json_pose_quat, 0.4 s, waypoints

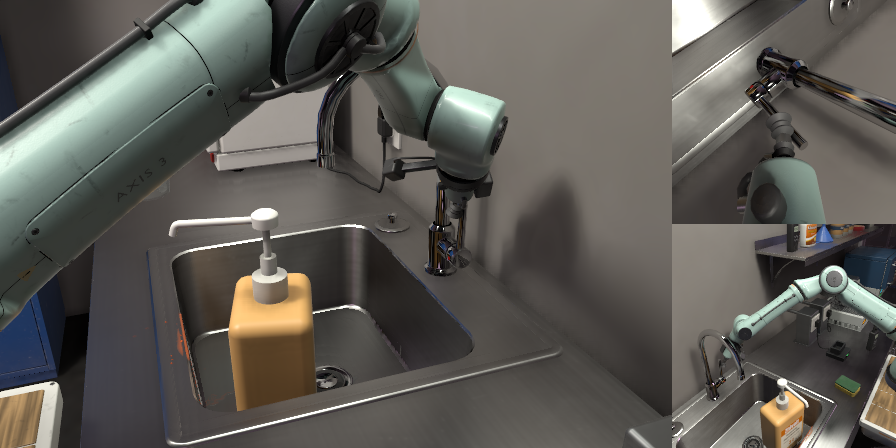R 917 353 128, 24 53 -81, 13 81 57, 40. Camera 494 -406 485, 27 88 -40, 95 -31 -3
{"arm": {"position": [0.917, 0.353, 0.128], "rotation": [0.097, 0.100, 0.946, 0.292], "gripper": 0.040}}

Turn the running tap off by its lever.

{"arm": {"position": [0.898, 0.346, 0.141], "rotation": [0.099, 0.101, 0.946, 0.293]}}
